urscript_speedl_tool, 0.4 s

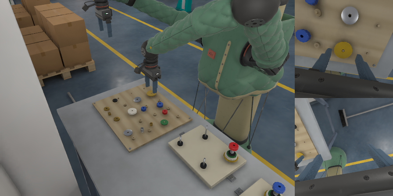R -239 406 1179, 0 100 0, -51 0 86, 110. L 1 622 943, 0 100 0, -51 0 86, 59. Camera 1497, -2 59 81, 100 3 0

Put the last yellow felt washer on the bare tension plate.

speedl(in_tool([0.001, 0.000, 0.000, 0.00, 0.00, 0.00]), a=5) # right
rq_move(0) # right
speedl(in_tool([0.001, -0.005, 0.001, 0.00, 0.00, 0.00]), a=5) # left
rq_move(118) # left
